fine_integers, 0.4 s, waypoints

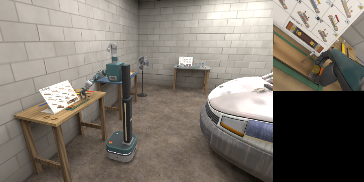R 455 159 45, -2 0 -100, 100 1 -2, 30, tips 13 24 124, 24 69 125, 6 69 125, -10 41 60, -22 41 54. Base. Camera -758 1650 768, 29 -90 -33, -95 -31 0
45503,15939,4549,-21967,-22250,197,3033,1349,2375,12416,2412,6907,12548,636,6908,12533,-991,4103,5984,-2209,4083,5367,0,0,0

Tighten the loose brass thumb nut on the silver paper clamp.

45571,15906,4599,-10320,-29434,15,3032,1485,2373,12417,2410,6916,12546,634,6917,12530,-991,4009,6504,-2085,3841,5832,-3,-2,0
